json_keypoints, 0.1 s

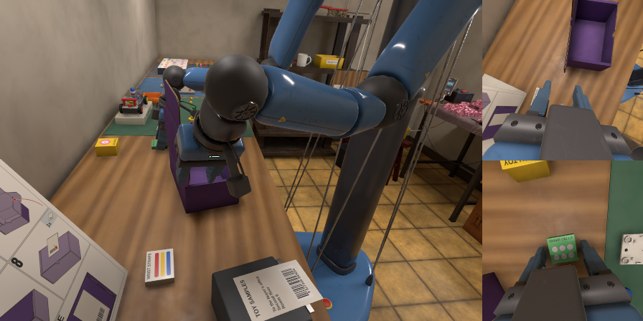R 552 -347 18, 25 -7 -97, -26 -97 0, 70. L 612 129 170, 2 -54 -84, -99 13 -10, 45. Base. Camera 772 532 441, -47 -74 -48, -86 50 7
{"right": {"points": [521.9, -339.0, 133.8, 563.7, -303.7, 17.9, 540.8, -390.4, 18.0]}, "left": {"points": [610.3, 193.5, 271.2, 580.3, 133.3, 166.7, 644.2, 124.6, 173.4]}, "base": [0.0, 0.0, 0.000]}

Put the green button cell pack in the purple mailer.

{"right": {"points": [521.2, -339.6, 133.4, 562.6, -305.7, 17.6, 540.5, -389.5, 17.6]}, "base": [-0.1, 0.0, 0.000]}
